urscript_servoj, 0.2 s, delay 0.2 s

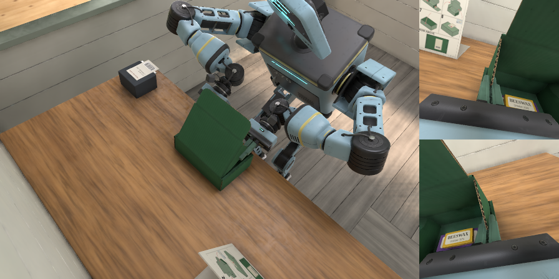R joints 142 33 -106 130 36 -87 105, 561 -109 112, 87 -1 -50, -1 -100 -1, 2. L joints 140 30 -111 132 20 -95 112, 561 106 114, 95 3 -31, 3 -100 1, 2. Torso joints 258. Base. Camera 1056 382 939, -45 -38 -81, -71 70 7
servoj([2.4772, 0.5709, -1.8507, 2.2664, 0.6298, -1.5231, 1.8358]) # right
rq_move(250) # right
servoj([2.4384, 0.5169, -1.9389, 2.3052, 0.3544, -1.6618, 1.9570]) # left
rq_move(250) # left
set_torso([0.258])
set_base([0.000, 0.000, 0.0000])

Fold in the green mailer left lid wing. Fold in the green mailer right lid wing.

servoj([2.4742, 0.5594, -1.8428, 2.3048, 0.6381, -1.5681, 1.8520]) # right
rq_move(213) # right
servoj([2.4414, 0.5121, -1.9394, 2.3005, 0.3652, -1.6600, 1.9454]) # left
rq_move(255) # left
set_base([0.000, 0.000, 0.0001])
